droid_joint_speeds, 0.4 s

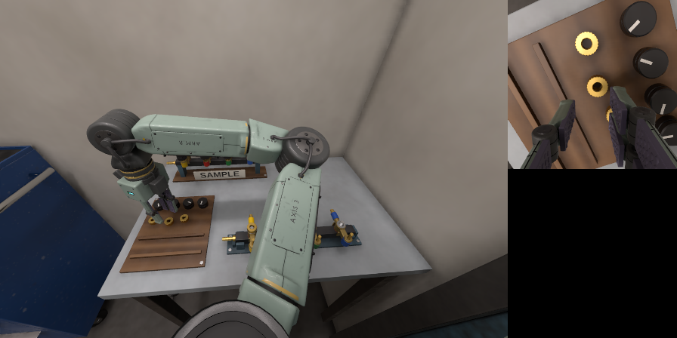R joints 44 105 -71 120 -67 98 26, 588 130 71, -1 0 -100, 81 -59 -1, 32. Torso joints 586. Base. Camera 237 -26 468, 73 -23 -64, -30 -95 0

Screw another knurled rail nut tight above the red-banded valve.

[-0.32, -0.07, -0.11, -0.23, -0.15, 0.03, -0.66, 0.73, 0.000, 0.000, 0.000, 0.000]
